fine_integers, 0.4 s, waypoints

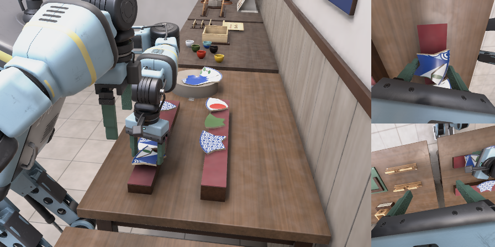R 376 -255 308, 0 0 -100, 0 100 0, 110. L 383 -35 65, -3 1 -100, -94 33 4, 72. Base. Camera 543 -831 625, -6 87 -49, 100 7 2
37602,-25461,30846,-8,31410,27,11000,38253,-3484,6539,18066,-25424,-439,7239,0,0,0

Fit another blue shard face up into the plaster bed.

37599,-25400,30856,-8,31411,12,11000,39923,10586,9370,15167,-27465,-721,6083,2,3,0
